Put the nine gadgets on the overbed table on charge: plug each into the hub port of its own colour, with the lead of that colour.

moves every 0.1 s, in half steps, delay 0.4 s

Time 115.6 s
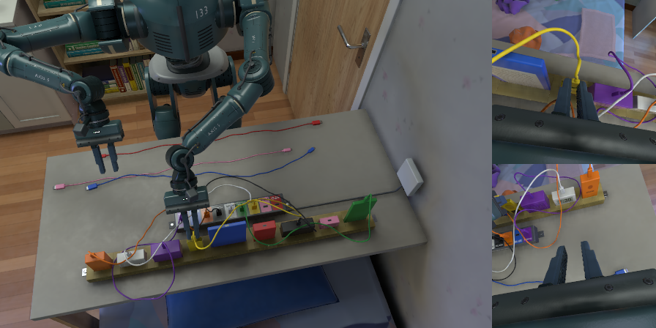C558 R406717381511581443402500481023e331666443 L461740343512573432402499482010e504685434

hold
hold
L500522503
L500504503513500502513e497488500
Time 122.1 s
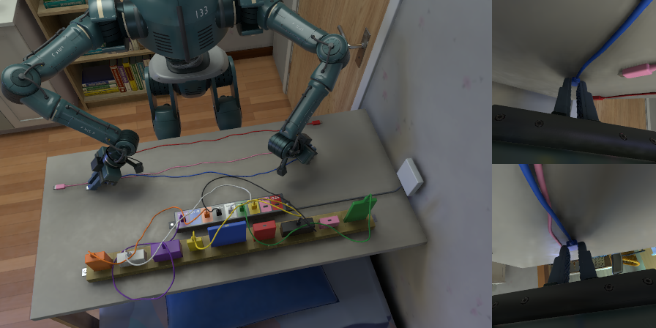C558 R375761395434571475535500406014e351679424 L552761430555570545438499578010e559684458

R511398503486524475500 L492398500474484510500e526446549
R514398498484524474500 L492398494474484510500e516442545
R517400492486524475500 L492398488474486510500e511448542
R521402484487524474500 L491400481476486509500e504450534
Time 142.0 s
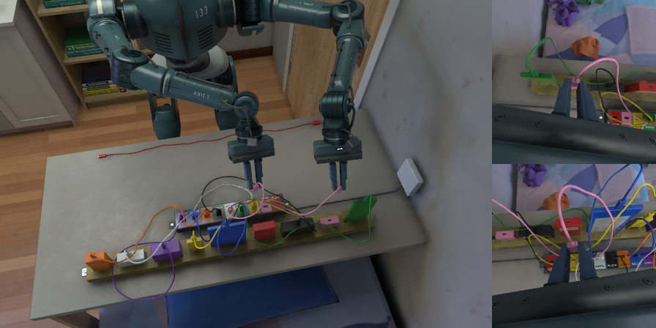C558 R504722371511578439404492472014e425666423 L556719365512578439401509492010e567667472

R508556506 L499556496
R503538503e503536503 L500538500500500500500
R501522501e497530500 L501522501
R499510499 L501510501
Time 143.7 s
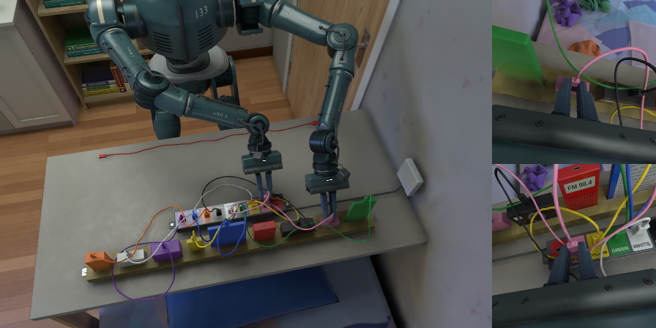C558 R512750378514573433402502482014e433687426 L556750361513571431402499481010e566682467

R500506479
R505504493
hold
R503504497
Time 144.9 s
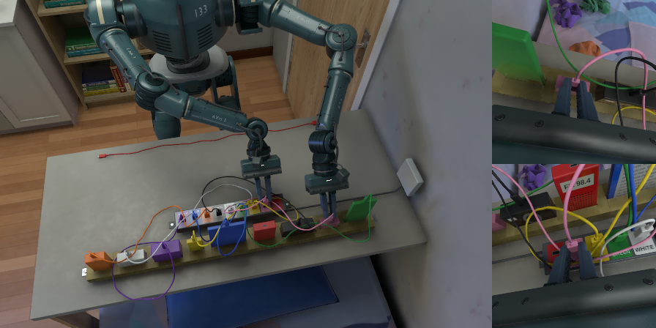C558 R511752376514573433402503482014e434690427 L556750361513571431402499481010e565684466

R500560497
R500562497
R500562497515500502500
hold
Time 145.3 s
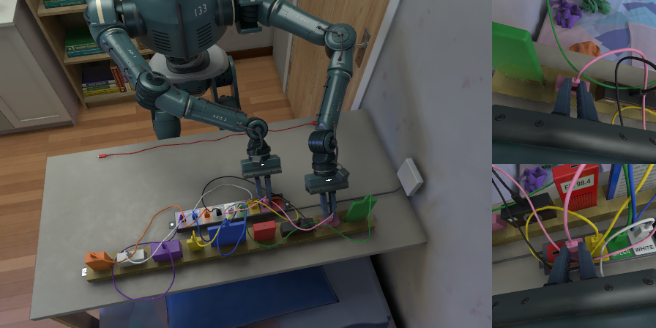C558 R511752376514571431402502482014e434691427 L556750361513570430402500481010e565684466

hold
R500536497514500501500
R500512497511500501500e493488495
R502494496506500500500
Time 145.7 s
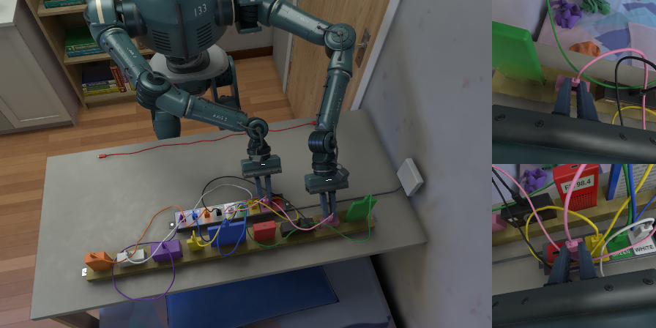C558 R511752376513571430402501482014e434691427 L556750361513570430402500481010e565684466

R503478494500500500500
R502478493
hold
hold
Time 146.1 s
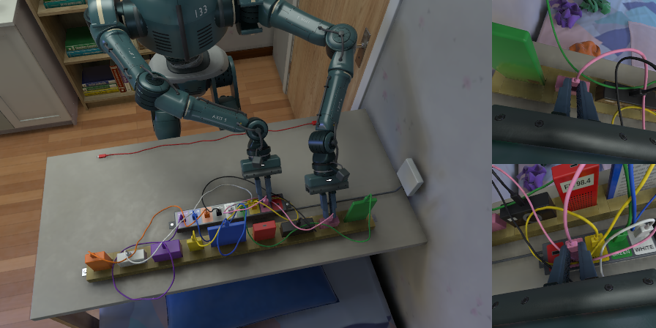C558 R511752376514573433402502482014e434690427 L556750361513571431402499481010e566684466

hold
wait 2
R503508494
R505510493
hold
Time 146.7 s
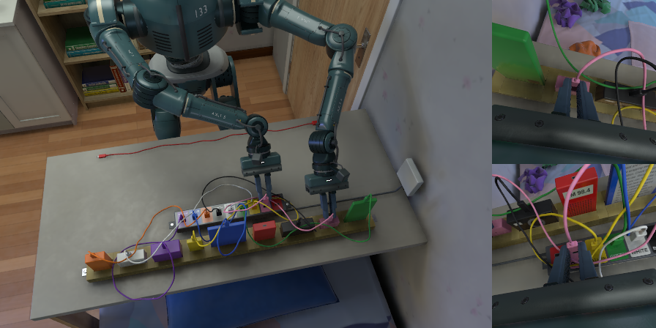C558 R511748375514572432402502482014e433687426 L556750361513571431402499481010e565683466

R503506494
hold
hold
R503512497
R503518497
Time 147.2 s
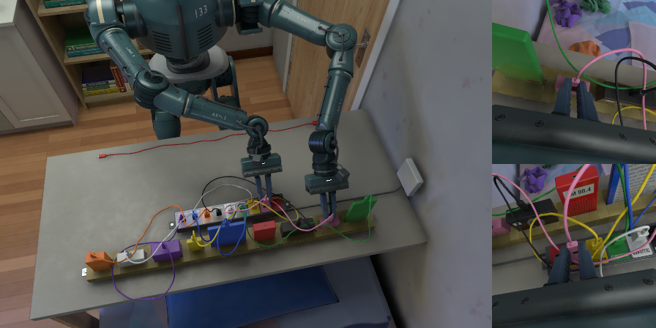C558 R511749375514572432402502482014e433688426 L556750361513571431402499481010e566683466

R502526496
R502530496
R503534497
R501536499504500502500
R501536499
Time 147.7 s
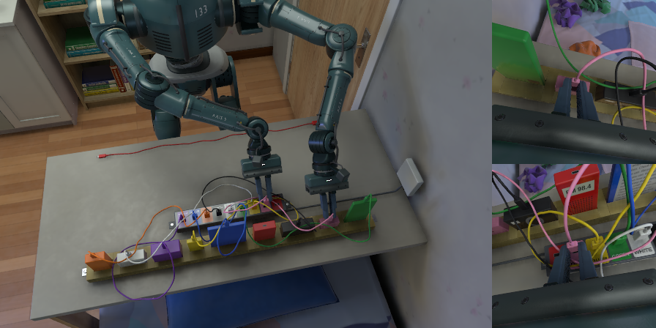C558 R511751375514572432402502482014e434689427 L556750361513571431402499481010e566683466

R500542500508502500500
R500546500
R500548500511500501500
R500550500
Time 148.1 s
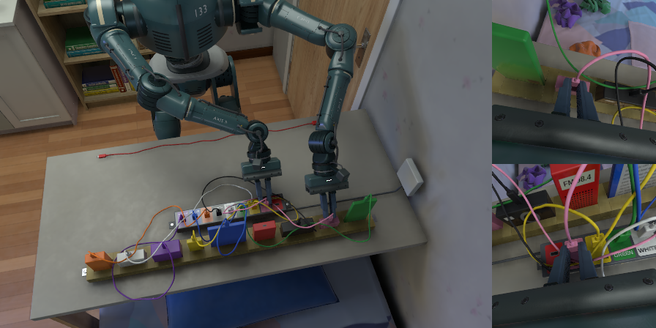C558 R511754375514571431402502482014e435692428 L556750361513571431402499481010e565684466

hold
hold
R501528499 L500522503e497492494
R501512499514500501510 L499504501511500503513
R501508499511500501509 L499500501
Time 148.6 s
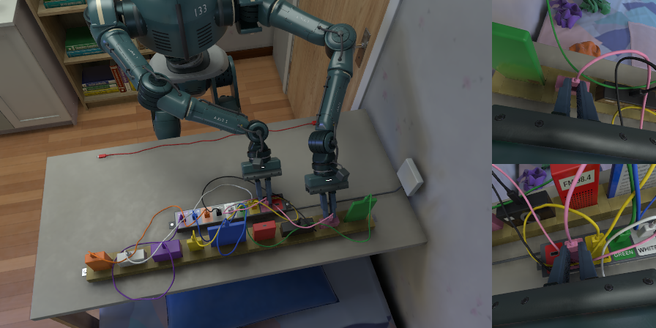C558 R511754375513570430402502483014e435693428 L556750361513570430402499481010e565684466

R501504499
hold
hold
hold
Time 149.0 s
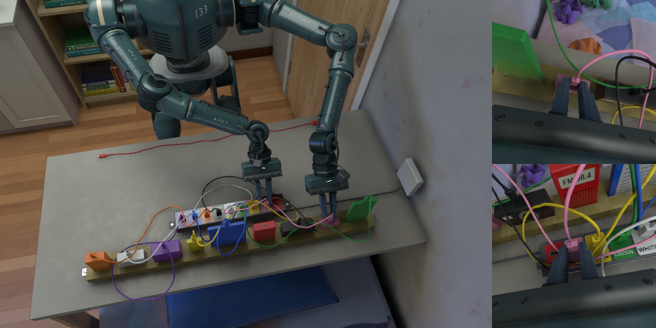C558 R511755375513573433401502483021e435692428 L555750361513573433402499481019e565682466

R500502503 L501500501
R498494510 L500494508
R495484521 L498486521
R490460536e482462484 L495466537
R488438549e478444482 L496448549e529474550
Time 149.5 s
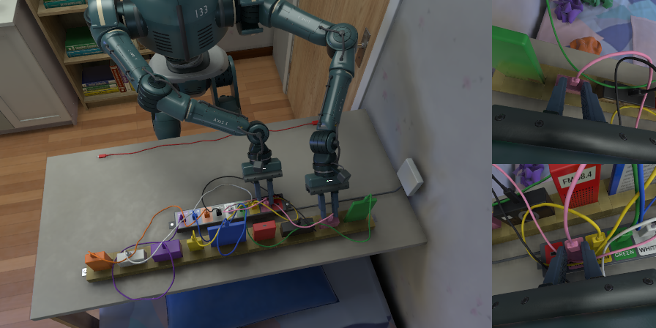C558 R512755375513574434401502483023e434692428 L556749361512574434402499481023e565682466

R483426550e475440485 L498436551e526466549
R482420543500502500500e476444489 L501432548
R483418537e478444493 L502432544
R484418533 L502430538
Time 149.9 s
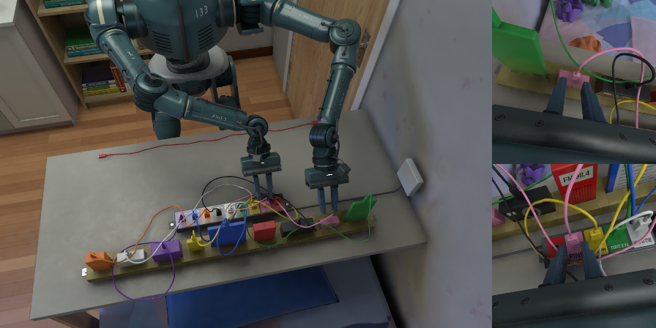C558 R511750380513574435402502483023e432687425 L555746366512574434402499481023e568680470

R486424529500500500500 L501434534
R488436522 L503444527
R492454515 L502460517
R495474510 L502478511
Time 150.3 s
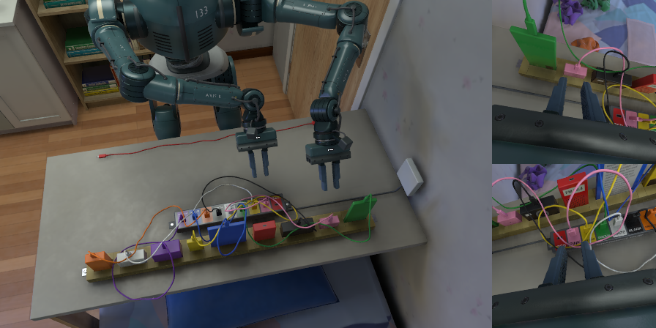C558 R507733389513574434401502483023e427675423 L555731376512574434402499481023e573674482

R498490504 L501490504
hold
R500500500
hold
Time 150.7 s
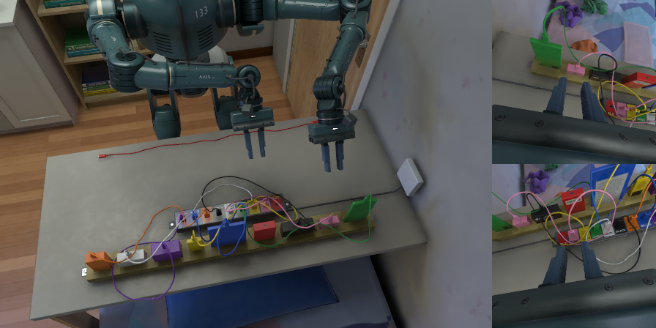C558 R504719395513574434401502483023e423667422 L555718383512574434402499481023e576671489

hold
hold
R500500500
R499498501
hold
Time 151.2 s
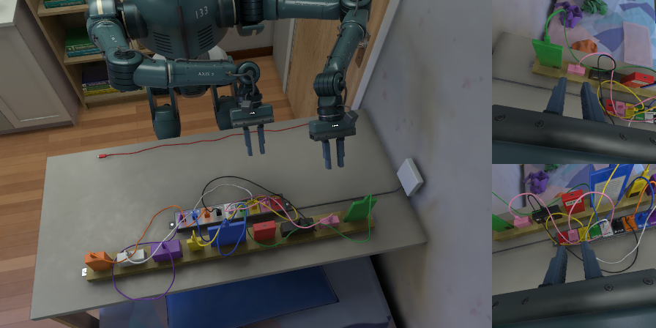C558 R504718395513574434401502483023e423666422 L555717383512574434402499481023e576671489

R499498501
hold
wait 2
B500497502
B499491505
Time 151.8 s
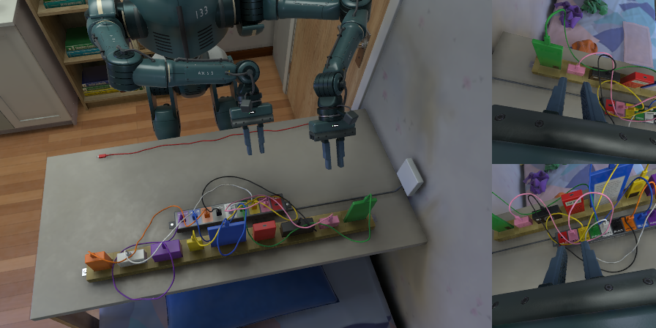C558 R504717395513574434401502483023e423666422 L555717383512574434402499481023e576671489

B499484510
R499500501 B498478514
B498474517
B498470519
B498467521
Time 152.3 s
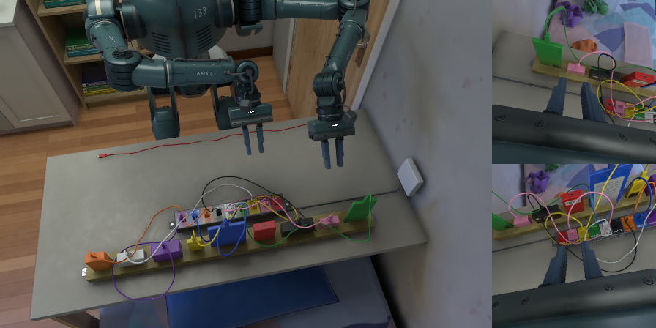C558 R503717396513574434402502482023e422666422 L555717384513574434402499480023e574671490

B498466522
B498466522
L500500500 B498467521
B498470519
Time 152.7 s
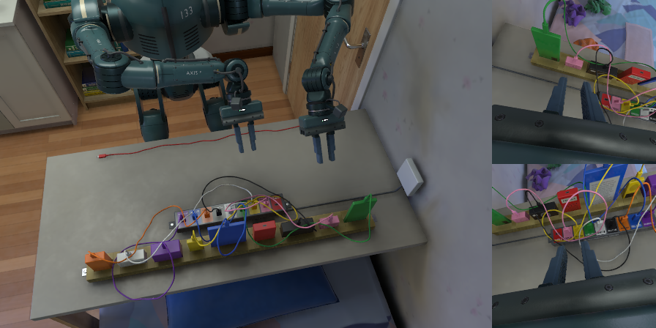C558 R497717398517574435403502477023e415666420 L549717389516574435403499475023e565671495

B498475516
B498480513
B499485510
B500492506
